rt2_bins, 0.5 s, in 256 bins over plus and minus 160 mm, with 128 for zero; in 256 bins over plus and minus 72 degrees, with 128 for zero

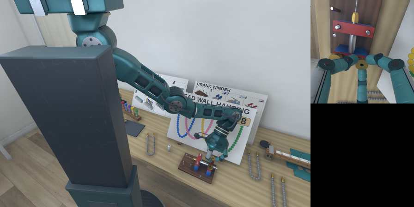R 88 -453 82, 0 0 -100, 72 -69 -1, 20, tips 0 -18 152, 15 8 152, -17 10 152. Base. Camera -426 -240 738, 83 10 -56, 10 -99 -3

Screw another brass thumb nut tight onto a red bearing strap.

0 127 127 129 128 128 140 245 128 121 131 135 133 132 121 133 132 128 128 128
